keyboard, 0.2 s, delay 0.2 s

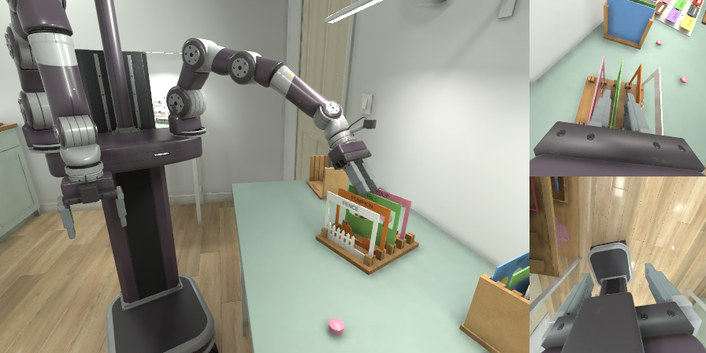R -391 333 565, 0 100 0, -86 0 -51, 94. L 257 262 629, 38 72 -59, -84 0 -54, 26. Base. Camera 1212, 0 35 94, 100 0 0

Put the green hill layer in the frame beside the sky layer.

L> f1
